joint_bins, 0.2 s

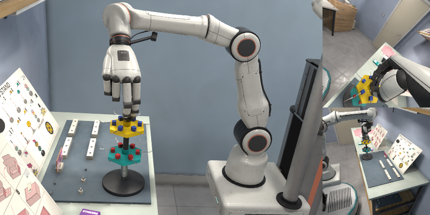R joints 0 11 77 -3 120 -134, 529 138 284, -2 2 -100, -12 99 2, 20, tips 21 45 176, 34 85 178, 9 89 178, -15 60 80, -31 59 72. Torso joints 334. Base. Camera 543 1111 721, -11 -91 -40, -99 8 9

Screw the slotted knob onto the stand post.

128 128 128 128 128 128 11 128 128 128 128 128 128 128 128 128 128 128 128 128 128 128 128 128 128 128
